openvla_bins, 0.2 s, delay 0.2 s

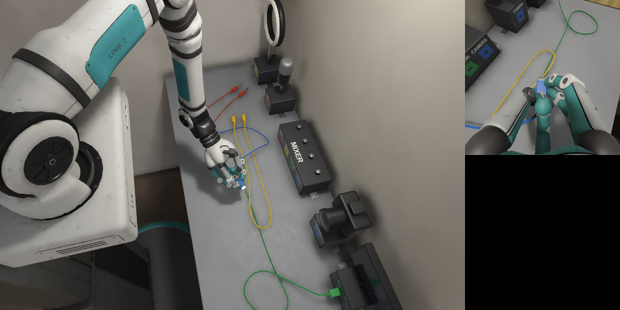R 17 83 940, 51 80 31, -79 30 54, 18, tips 0 16 124, 18 -6 146, 11 9 148, 13 -17 91, -16 -7 145. Base. Camera 936, 0 -50 -87

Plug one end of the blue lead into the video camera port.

148 146 119 127 115 102 6 128 128 128 128 128 128 128 128 128 128 128 128 128 128 128 128 128 128
